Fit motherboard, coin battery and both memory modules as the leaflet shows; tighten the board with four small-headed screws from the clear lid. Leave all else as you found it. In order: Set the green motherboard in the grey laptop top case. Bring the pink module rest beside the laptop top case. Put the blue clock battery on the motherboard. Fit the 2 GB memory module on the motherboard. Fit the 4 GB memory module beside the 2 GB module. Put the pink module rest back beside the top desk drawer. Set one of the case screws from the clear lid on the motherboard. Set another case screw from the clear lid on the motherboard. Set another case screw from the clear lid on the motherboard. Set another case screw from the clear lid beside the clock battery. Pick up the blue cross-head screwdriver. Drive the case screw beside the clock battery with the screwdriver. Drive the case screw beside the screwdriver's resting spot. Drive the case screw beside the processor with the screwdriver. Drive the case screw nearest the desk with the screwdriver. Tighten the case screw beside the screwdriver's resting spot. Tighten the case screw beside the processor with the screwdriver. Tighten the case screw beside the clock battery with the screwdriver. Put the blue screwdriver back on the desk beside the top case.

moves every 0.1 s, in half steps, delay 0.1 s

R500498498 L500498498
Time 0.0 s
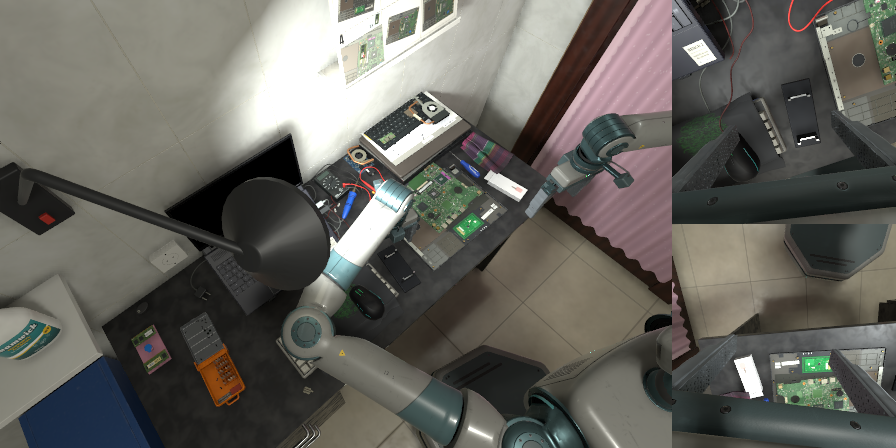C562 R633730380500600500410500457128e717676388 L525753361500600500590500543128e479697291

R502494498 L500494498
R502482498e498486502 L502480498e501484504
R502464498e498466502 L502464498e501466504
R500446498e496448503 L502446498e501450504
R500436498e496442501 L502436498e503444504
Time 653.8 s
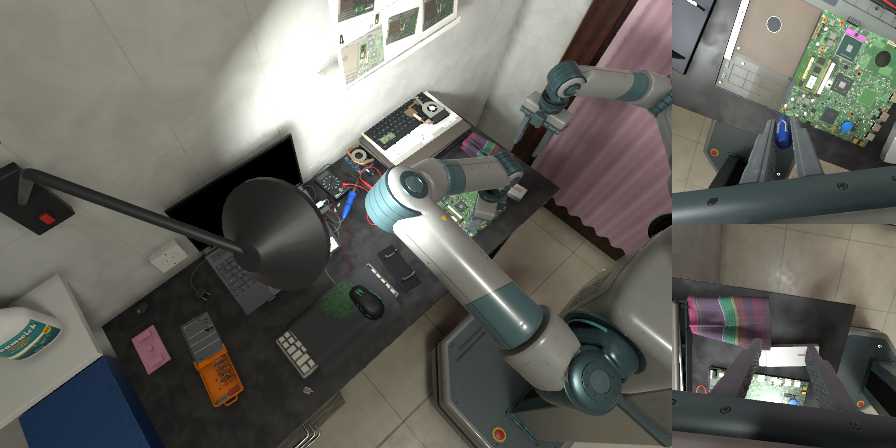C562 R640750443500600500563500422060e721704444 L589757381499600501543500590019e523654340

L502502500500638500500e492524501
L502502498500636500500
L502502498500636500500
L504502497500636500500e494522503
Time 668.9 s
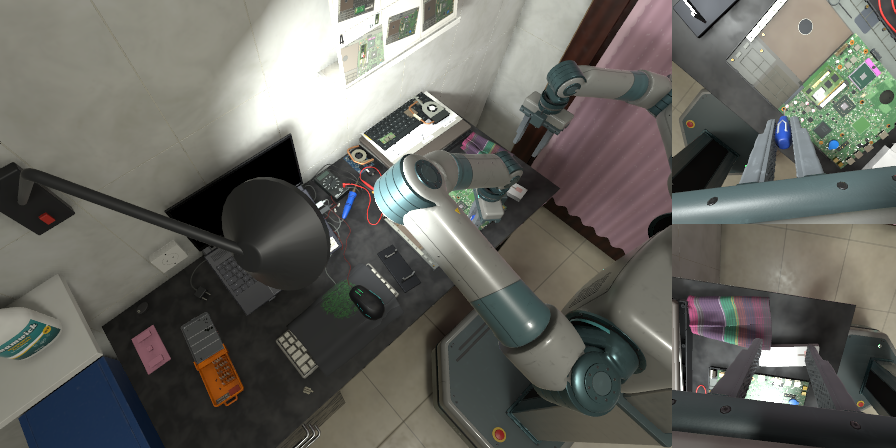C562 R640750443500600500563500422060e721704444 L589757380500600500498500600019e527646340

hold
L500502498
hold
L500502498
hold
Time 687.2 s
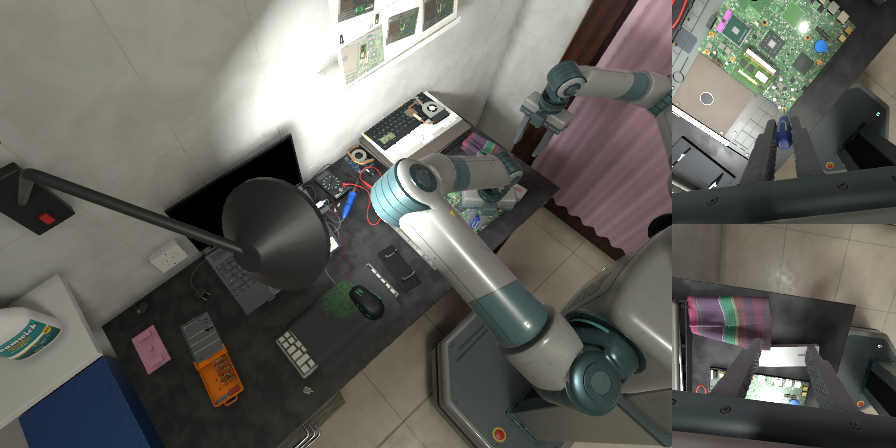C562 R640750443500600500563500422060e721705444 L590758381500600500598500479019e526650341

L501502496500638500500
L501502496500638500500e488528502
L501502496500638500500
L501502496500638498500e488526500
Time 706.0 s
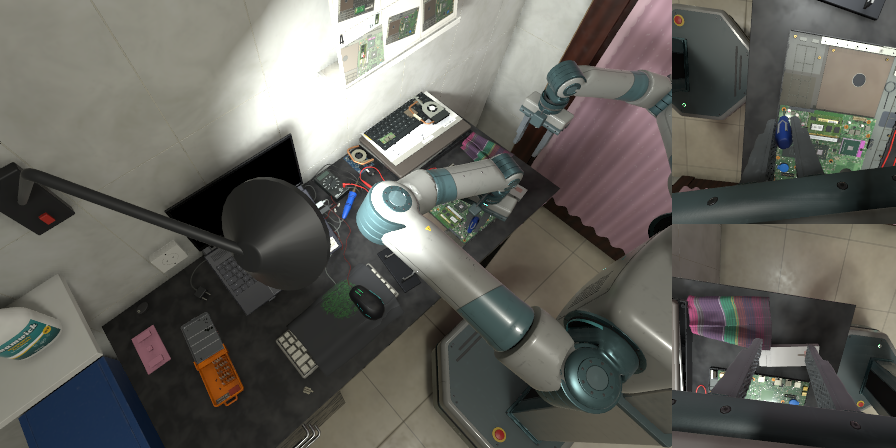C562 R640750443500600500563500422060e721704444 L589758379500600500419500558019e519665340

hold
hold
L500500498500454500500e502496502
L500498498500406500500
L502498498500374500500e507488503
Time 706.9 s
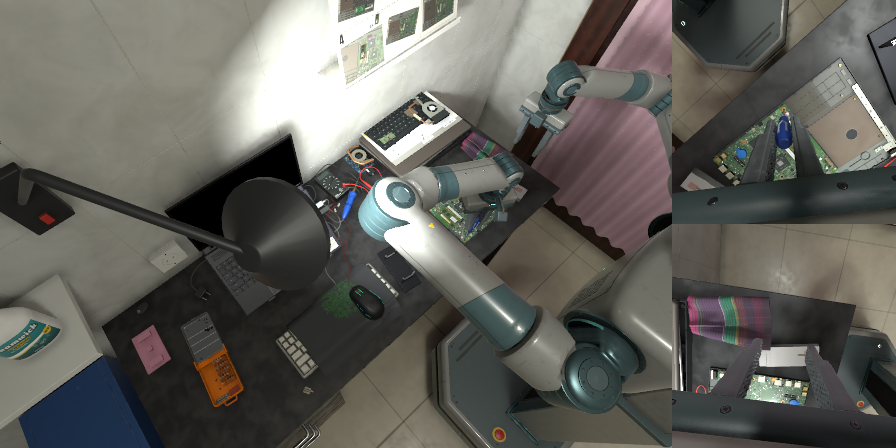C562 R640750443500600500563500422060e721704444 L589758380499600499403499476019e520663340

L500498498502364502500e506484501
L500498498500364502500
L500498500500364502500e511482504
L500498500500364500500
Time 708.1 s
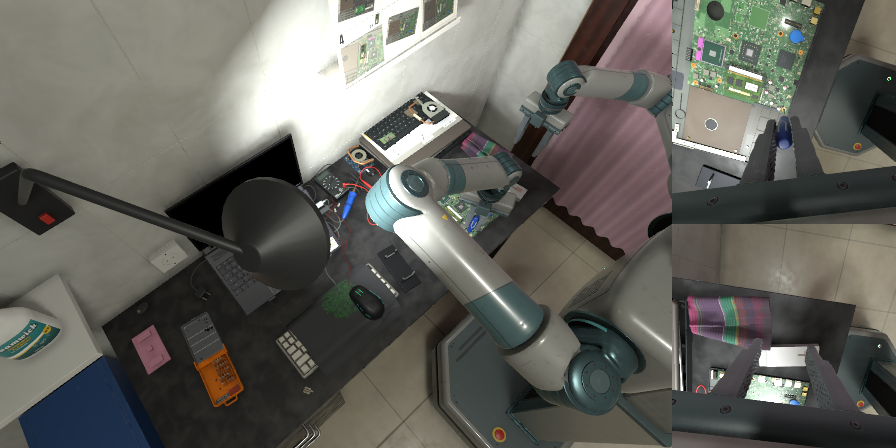C562 R640750443500600500563500422060e721705444 L589758380501600500594499466019e524653340

L499498496500364500500e513478502
L497498496500364500500
L499498496500364500500
L499498496500366500500e521472503
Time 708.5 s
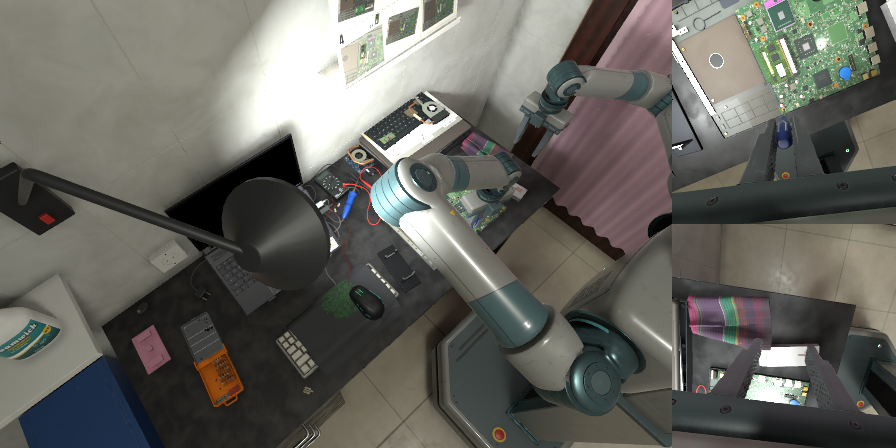C562 R639750443500600500563500422060e721704444 L589758380501600500588500548019e526648341

L499498496500366500500
L499498496500370500500
L499500496502440500500
L500504498502532500500
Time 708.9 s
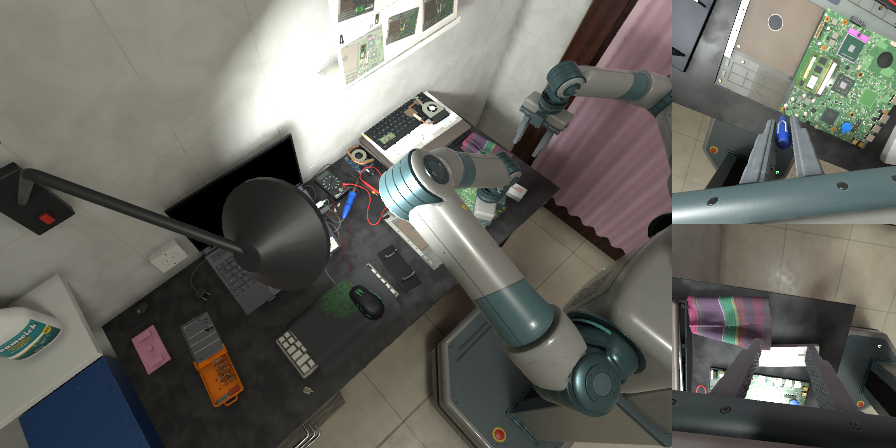C562 R640750443500600500563500422060e721704444 L589758380500600500523500597019e530643341

L500504500502602500500e484526501
L500502500500628500500
L502502500500636500500
L502502500500638500500e482534501
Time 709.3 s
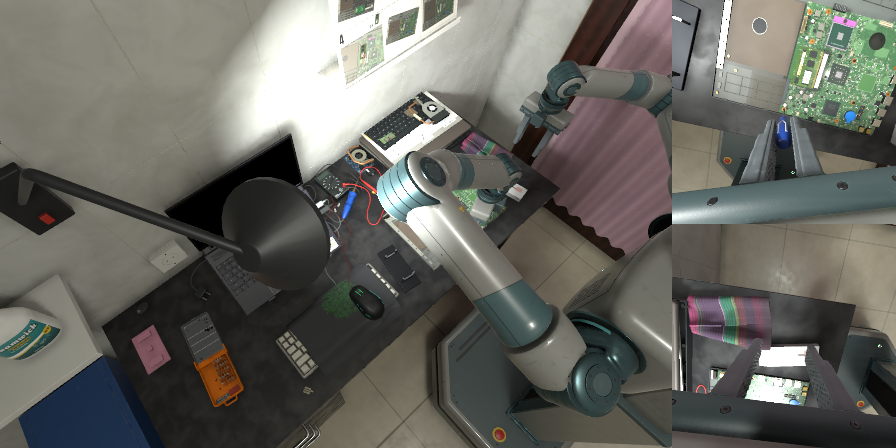C562 R639750443500600500563500422060e721704444 L589758380500600500558500582019e528645341

L502502500500638498500
L502502498502638498500e484530499
L502502498502638498500
L502502498502638500500
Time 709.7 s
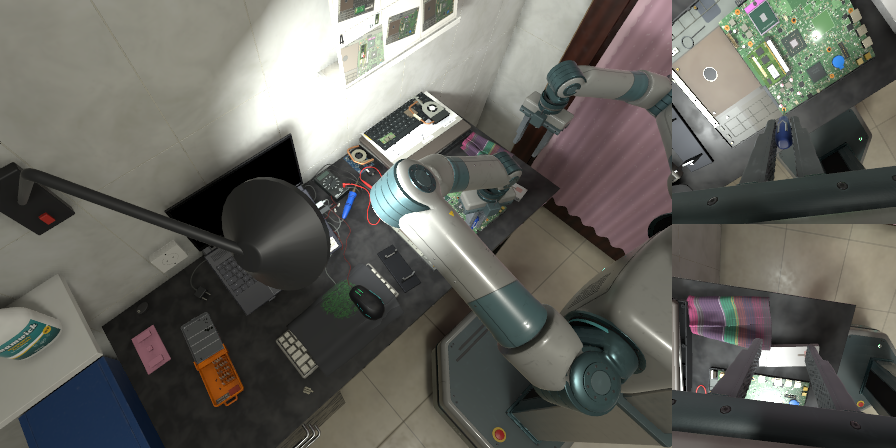C562 R640750443500600500563500422060e721705444 L589758380500600500599500511019e525650341

L502502498500638500500e488528502
L502502498500638500500
L501502496500638498500
L501502496502638498500e490524500
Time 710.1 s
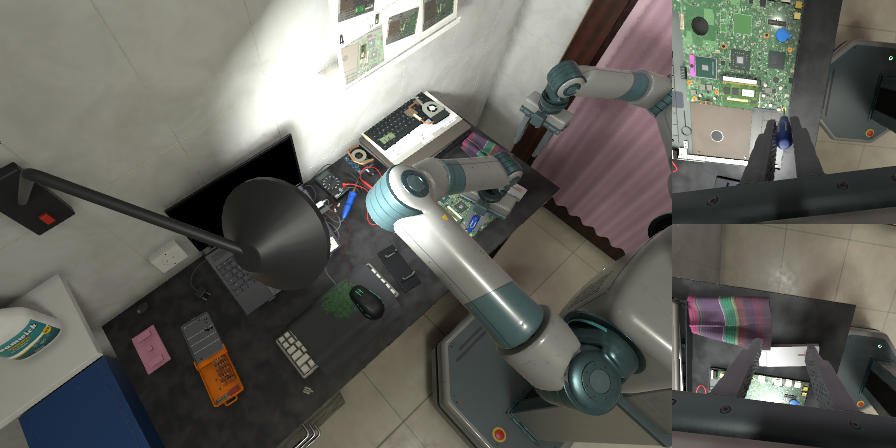C562 R640750443500600500563500422060e721704444 L590758380500600499574500432019e524654341

L501502496502638498500
L501502496502638498500
L499502496500638500500e490526500
L499502496500638500500
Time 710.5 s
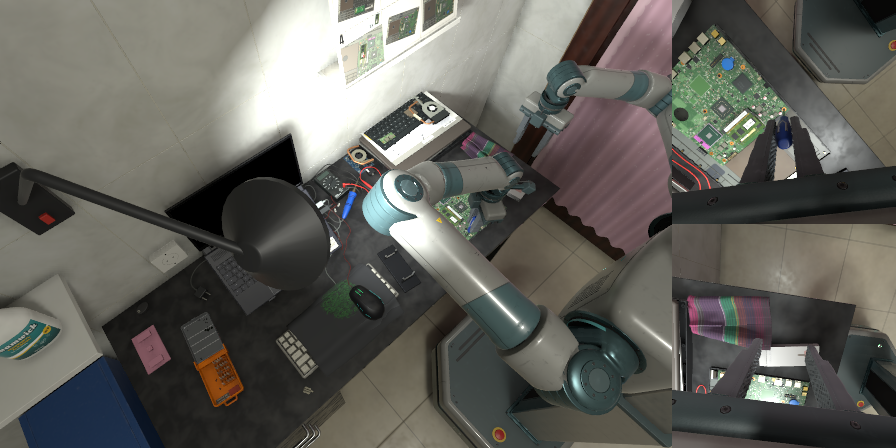C562 R639750443500600500563500422060e721704444 L590758380500600499498499400019e522658341

L499502494500638500500e494516499
L497502494500638498500
L497502496500640498500
L497502496500638500500e492520499
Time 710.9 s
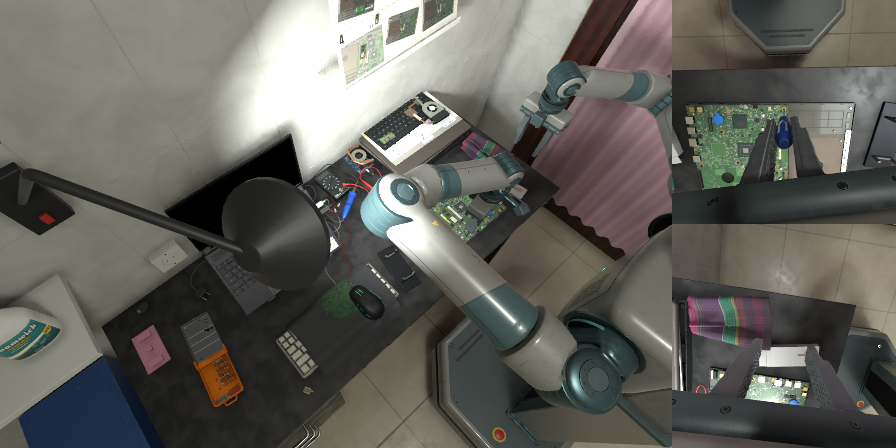C562 R640750443500600500563500422060e721705444 L590758380500600499424499435019e521661340

L497502496500638500500
L497502496502638500500e496514499
L498502498500638498500
L498502498500608498500
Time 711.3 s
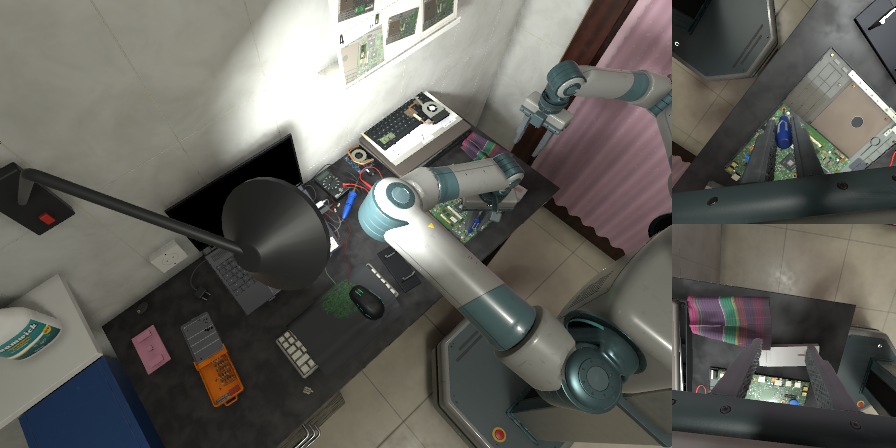C562 R640750443500600500563500422060e721704444 L589758379499600500401499515019e520663340

L498502498500562498500
hold
L500502498500508500500
hold
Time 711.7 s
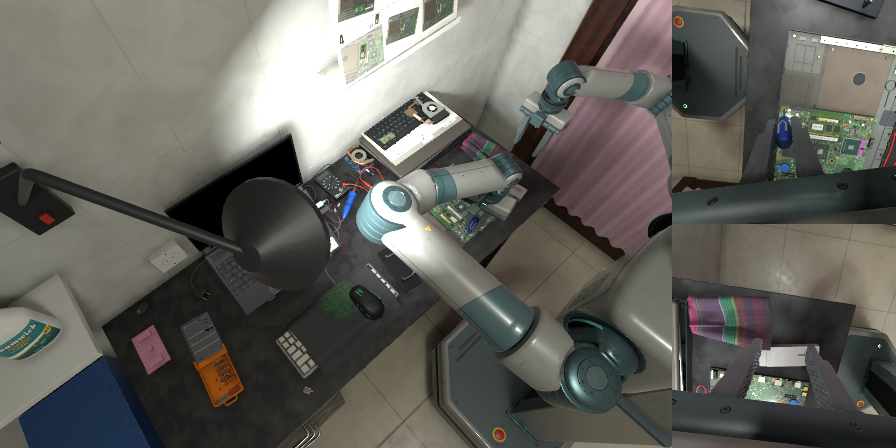C562 R639750443500600500563500422060e721704444 L589758380500600500419500559019e519665340

hold
L500502498502492500500
L499500496502454500500e502494500
L501498496502408500500
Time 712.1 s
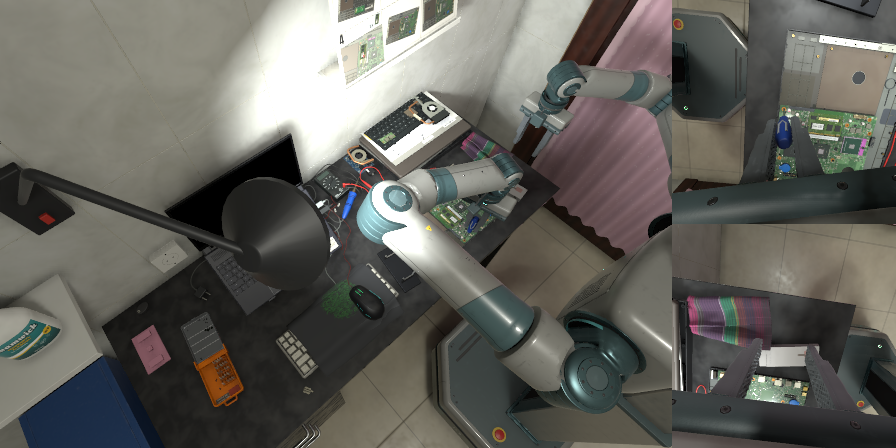C562 R640750443500600500563500422060e721704444 L589758380499600500419500559019e519665340

L502498498500378500500
L502498498500368500500e509488505
L502498500500364500500
L502498498500364500500
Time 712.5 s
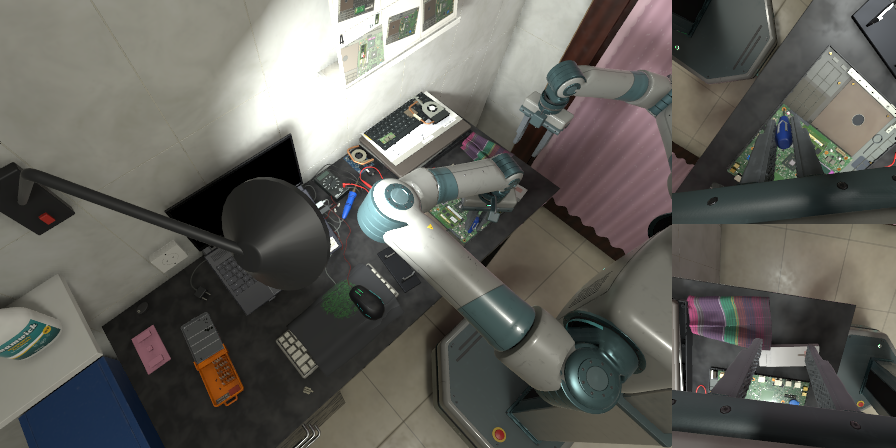C562 R640750443500600500563500422060e721704444 L589758379500600500400500497019e520663340

L502498498500364500500e507490503
L502498498500364500500
L500498500500364502500e511482504
L500498500500364502500
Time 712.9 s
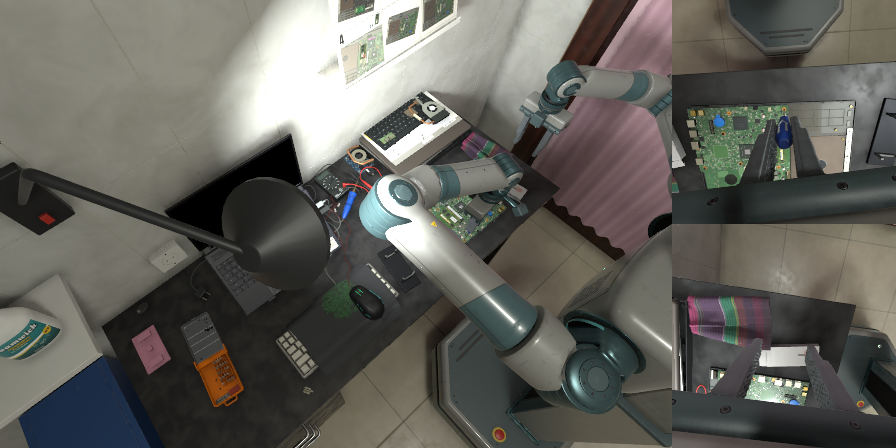C562 R639750443500600500563500422060e721704444 L590758380500600499436500423019e521660340

L500498500500364500500e511482502
L500498500500364500500
L500498500500364500500
L500498498500364500500e508480501
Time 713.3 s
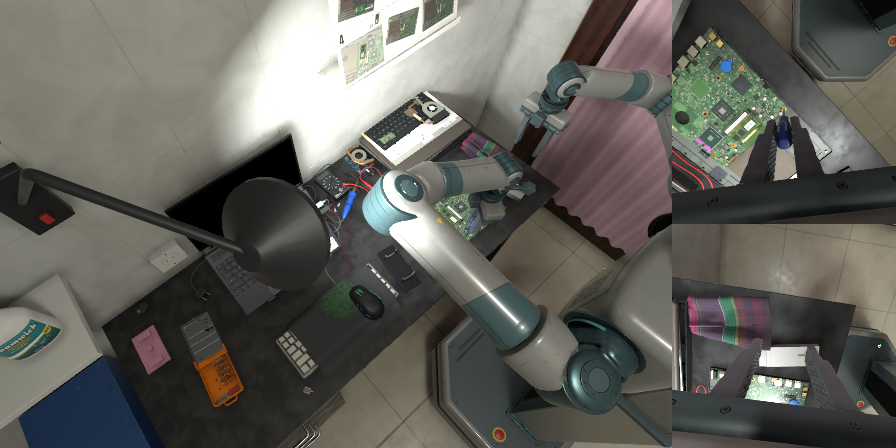C562 R640750443500600500563500422060e721705444 L590758380500600500516499401019e522657340

L498498498500364500500
L498498498500364500500
L498498498500364500500e508484501
L498498498500364500500
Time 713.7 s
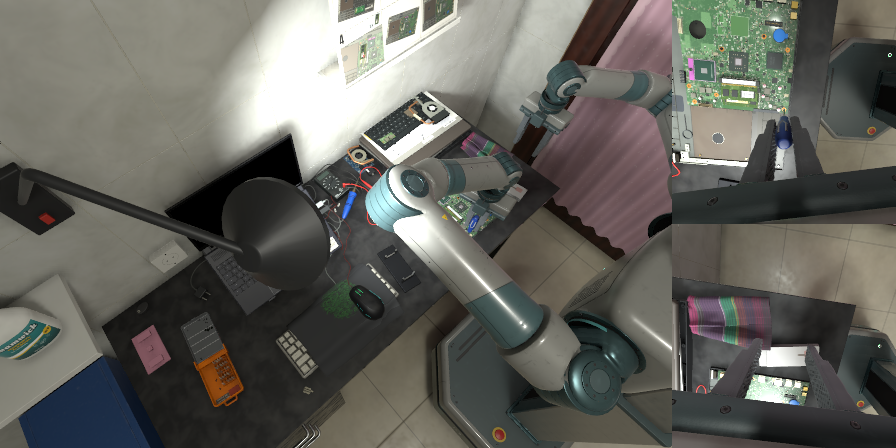C562 R640750443500600500563500422060e721704444 L589758380501600500585499447019e524653341

L497498496500364500500e514476502
L499498496500364500500
L497498496500364500500
L499498496500364500500e516474501
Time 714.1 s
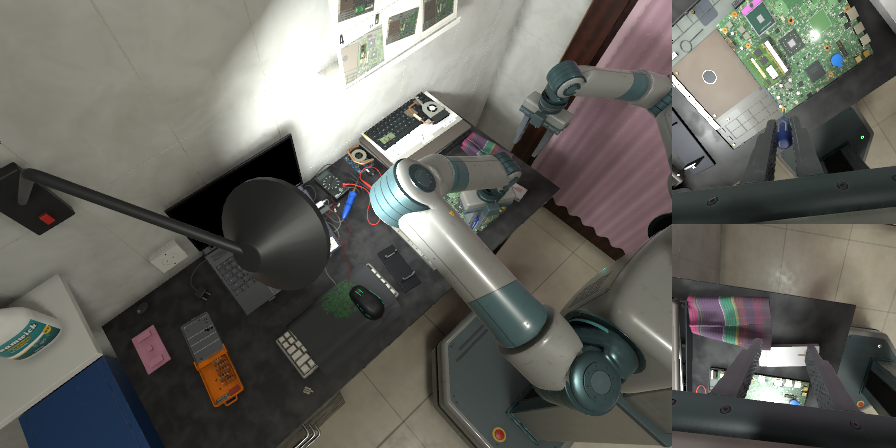C562 R639750443500600500563500422060e721704444 L589758380500600500596500528019e526649341

L497498496500364500500
L499498496500364500500
L499498496500370500500e523472504
L499500496500440500500
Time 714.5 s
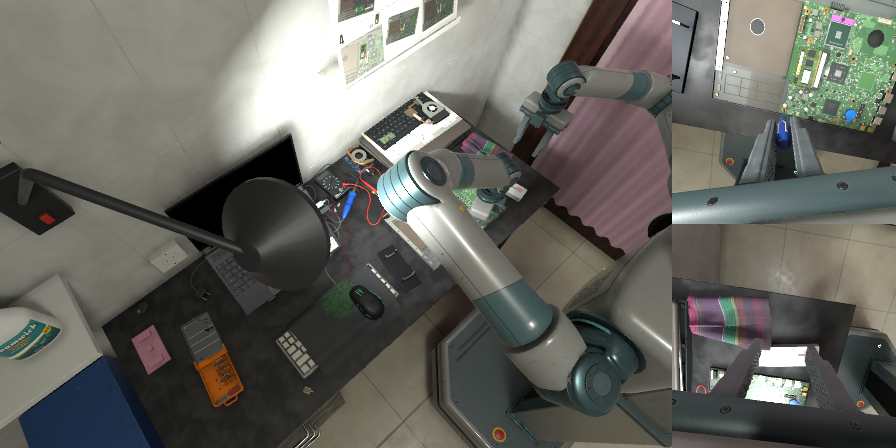C562 R640750443500600500563500422060e721705444 L589758380500600500542500591019e529644341

L500502498502532500500
L500504498502602500500
L500502500500630500500e480536501
L500502500500636500500
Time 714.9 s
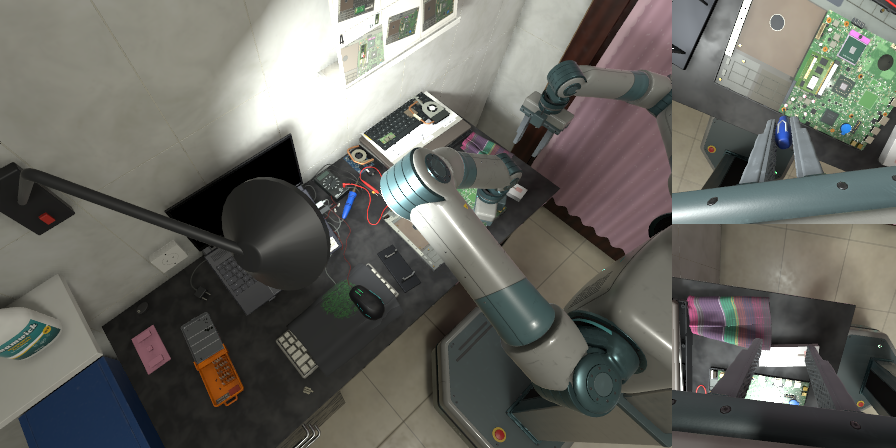C562 R640750443500600500563500422060e721704444 L589758380500600501540499592019e529644341

L502502500500638500500
L502502498500638500500e482534501
L502502498500638500500
L502502498500638498500e488528502
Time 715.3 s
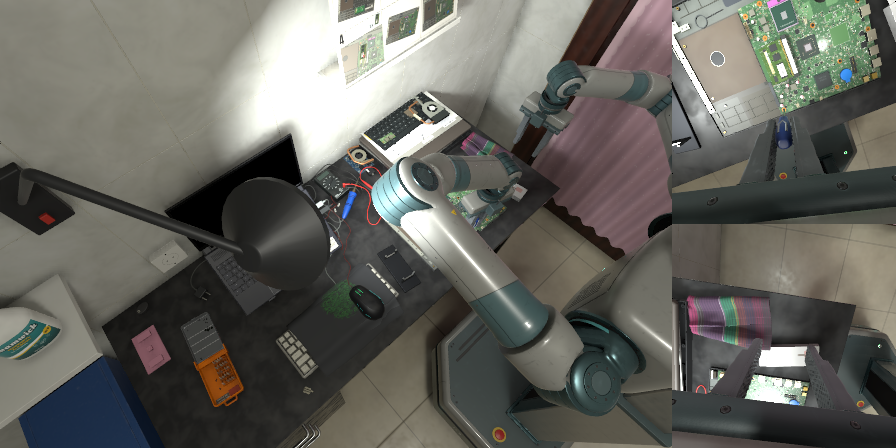C562 R640750443500600500563500422060e721705444 L589758380500600500595500531019e526649341

L502502498500638500500
L501502496500638500500
L501502496502638500500e490526502
L501502496500638498500
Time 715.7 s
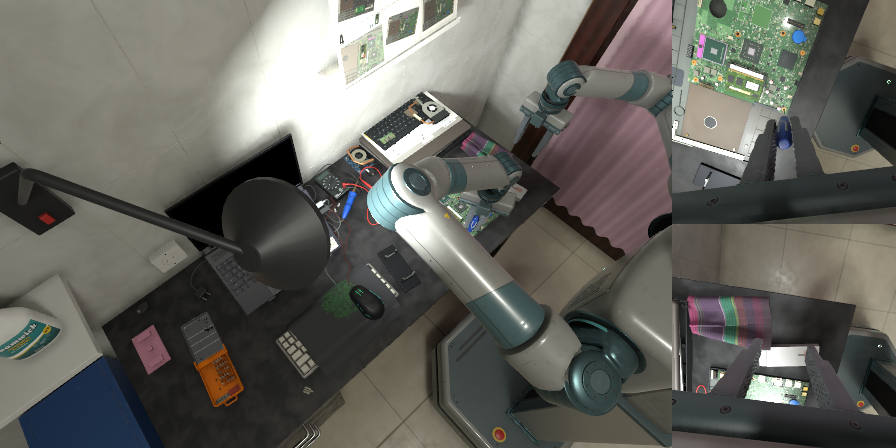C562 R640750443500600500563500422060e721704444 L589758380500600500586500449019e524653341

L501502496500638498500
L501502496500638500500e492524501
L499502494502638500500
L499502494500638498500e492520499
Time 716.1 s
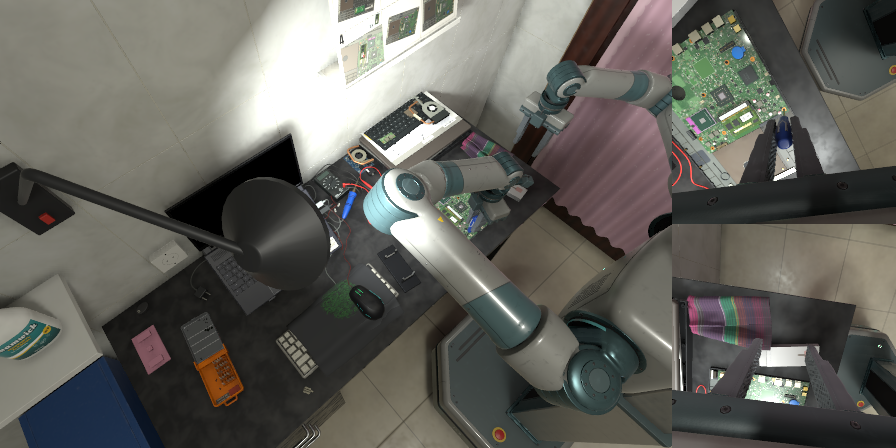C562 R639750443500600500563500422060e721704444 L590758380500600499519499402019e523657341

L499502496500638498500
L499502496500638500500
L499502496500638500500e492520499
L497502496500638500500
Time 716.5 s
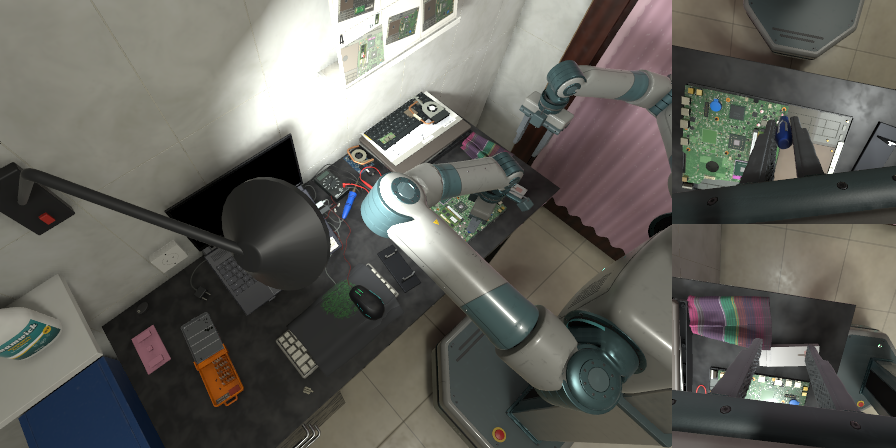C562 R639750443500600500563500422060e721704444 L590758380500600499439499421019e521660341

L497502496500638498500e493514497
L497502496500638498500
L497502496502638498500
L498502498502638500500e491518497
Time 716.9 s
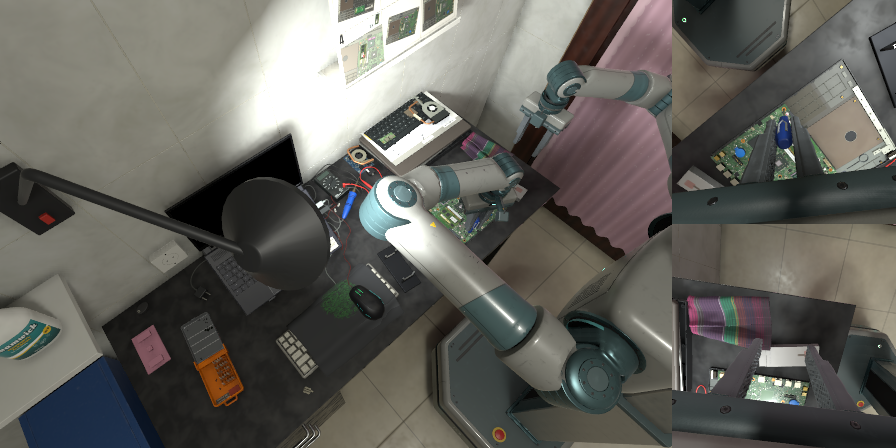C562 R640750443500600500563500422060e721705444 L589758380499600499400499494019e520662340

L498502498500608500500
L498502498500564500500
hold
hold
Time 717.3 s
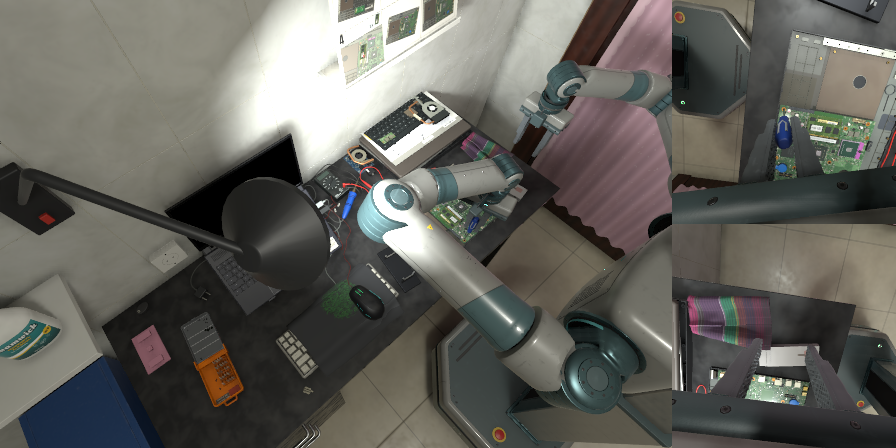C562 R640750443500600500563500422060e721704444 L589758380499600500418499557019e519664340

hold
L500502498500492500500
L500500498500454500500
L502498498500408500500e505496503
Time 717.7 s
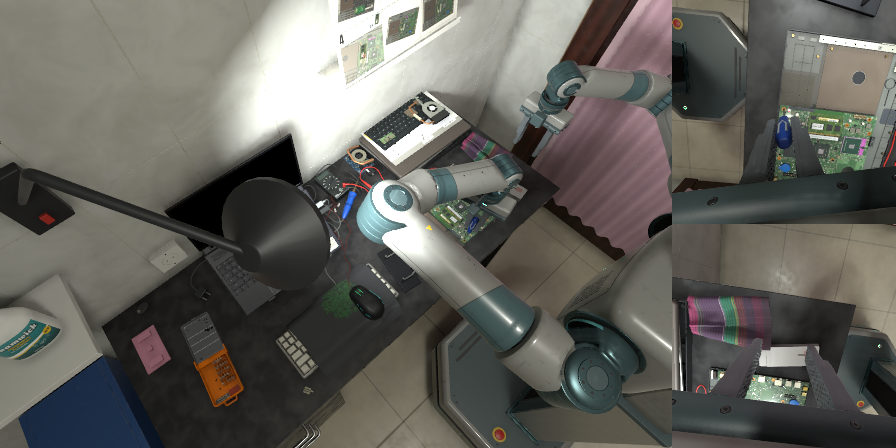C562 R640750443500600500563500422060e721704444 L589758379500600500419500559019e519664340

L502498498500378500500
L502498498500368500500e509484503
L502498498500364500500
L502498498500364502500
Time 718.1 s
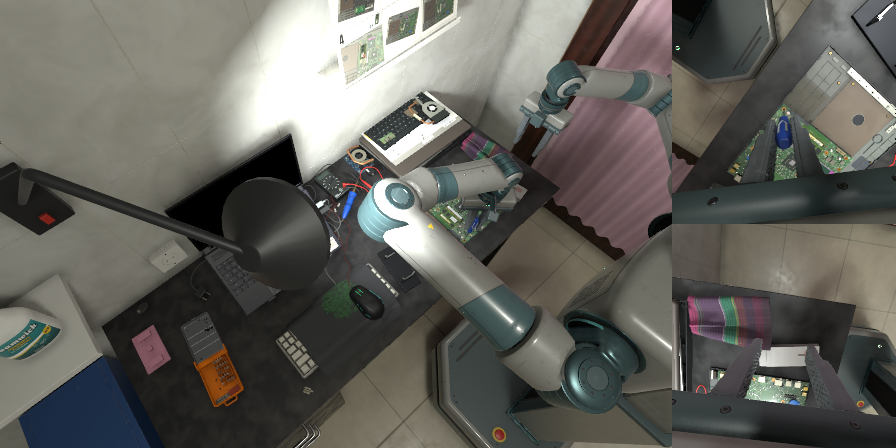C562 R639750443500600500563500422060e721704444 L589758380500600499400500498019e520663340

L502498498500364502500
L502498498500364502500e509486505
L502498500500364500500
L500498500500364500500e509482503
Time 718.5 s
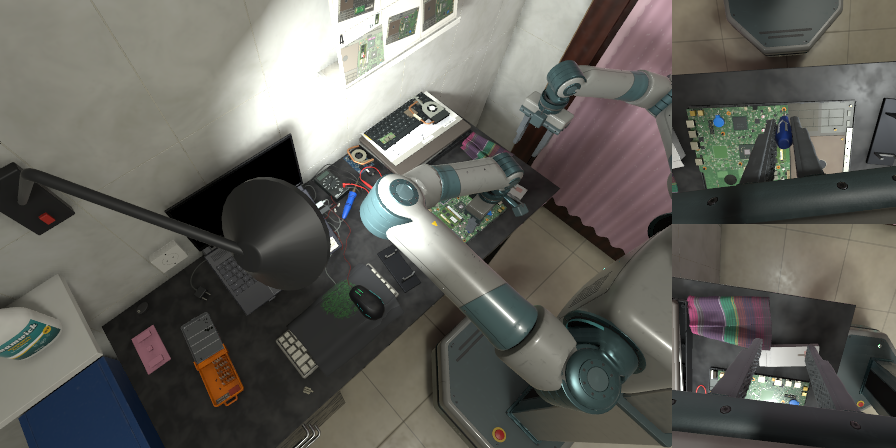C562 R640750443500600500563500422060e721705444 L590758380500600499436499423019e521660340

L500498500500364502500
L500498500500364502500
L500498500500364502500e509486503
L498498498500364500500
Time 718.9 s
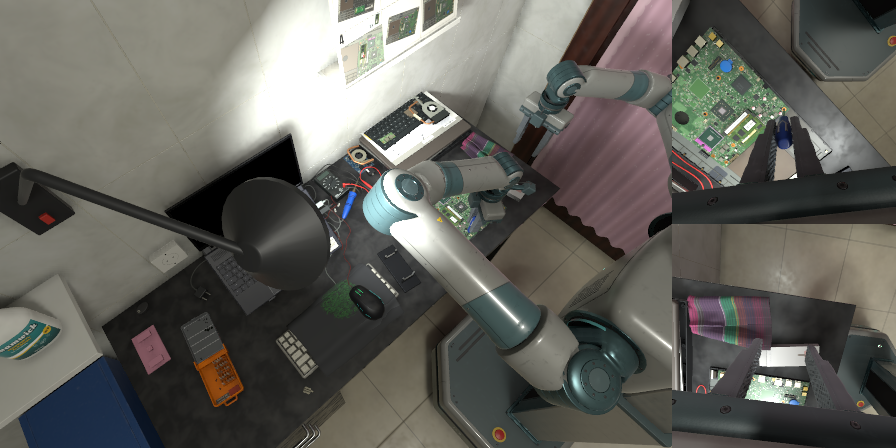C562 R639750443500600500563500422060e721704444 L590758380500600499516499401019e523657341

L498498498500364500500e508480499
L498498498502364500500
L498498498500364500500e512476500
L498498498500364500500
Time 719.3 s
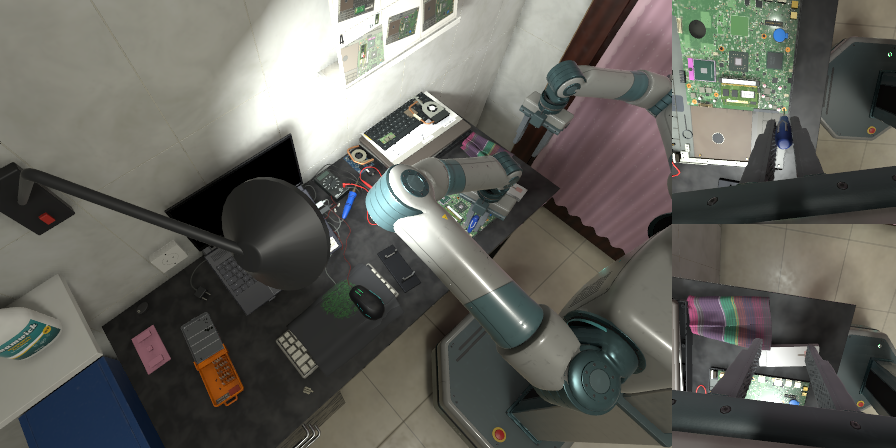C562 R639750443500600500563500422060e721704444 L589758380500600500585499447019e524653341

L497498496500364500500
L499498496500364500500e514476502
L499498496500364500500
L499498496500364500500
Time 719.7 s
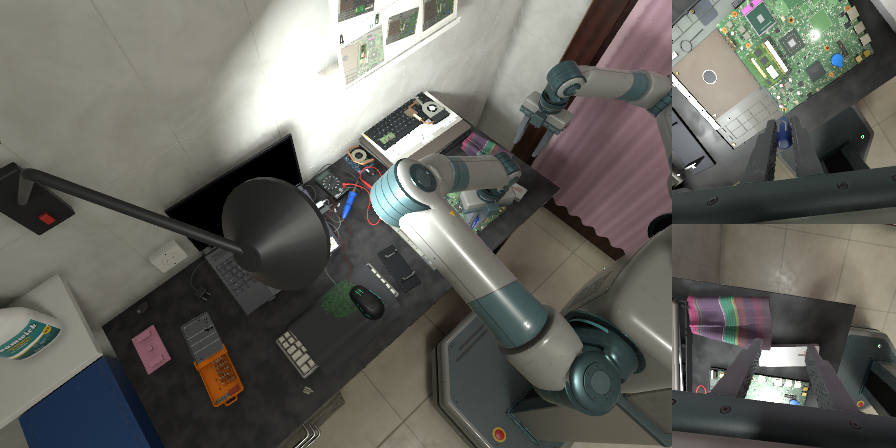C562 R640750443500600500563500422060e721705444 L589758380501600500596500528019e526649341

L497498496500364500500e519474503
L499498496500364500500
L499498496500370500500
L499502496502440500500
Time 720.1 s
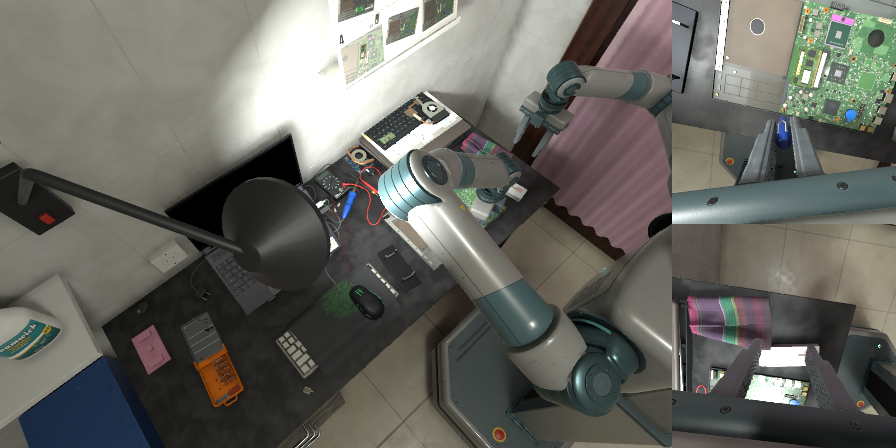C562 R639750443500600500563500422060e721704444 L589758380500600500542500591019e530643341

L500508498502532500500
L500508498502602500500e470554501
L500508500500630500500e464564500
L500508500500636500500e467558499
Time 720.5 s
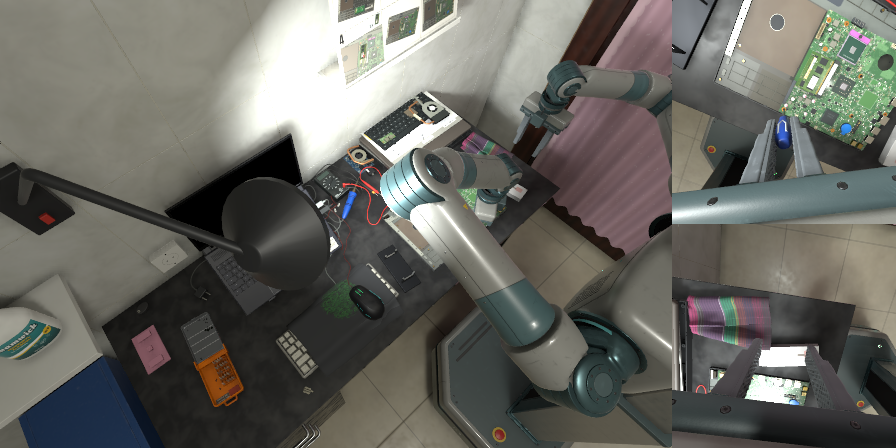C562 R640750443500600500563500422060e721704444 L589758380500600501540500592019e529644341

L500508500500638498500e476548500
L502506500500638498500e484538503
L502506498500640500500
L502506498502640500500e488532502
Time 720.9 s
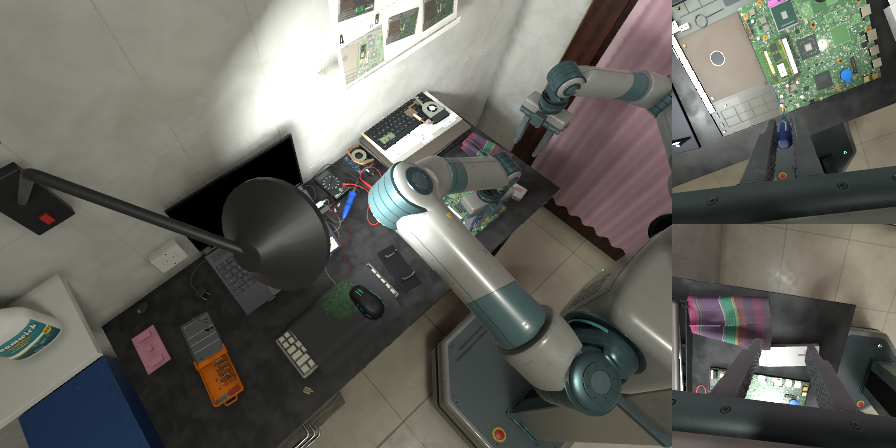C562 R639750443500600500563500422060e721704444 L589758380500600500595500532019e525652341

L502506498502638498500
L501506496502638498500e492526501
L501506496500638498500
L501508496502638500500
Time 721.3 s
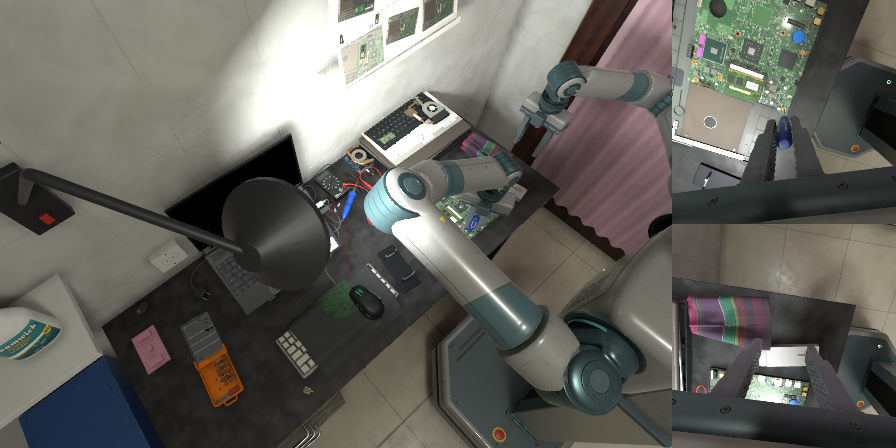C562 R640750443500600500563500422060e721705444 L589758380501600500586499450019e523656341

L501506496500638500500e494522503
L501506496500638498500
L499506496500640498500
L499506494502640498500e494526501
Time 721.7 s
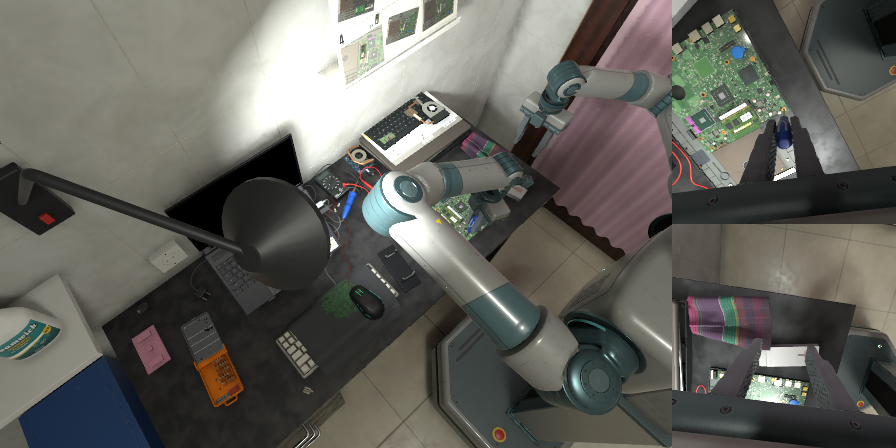C562 R640750443500600500563500422060e721705444 L590758380500600499519499402019e522659341

L499506494502638498500
L499508494502638500500
L499508496500638500500e496520503
L497508496500640500500e496516501
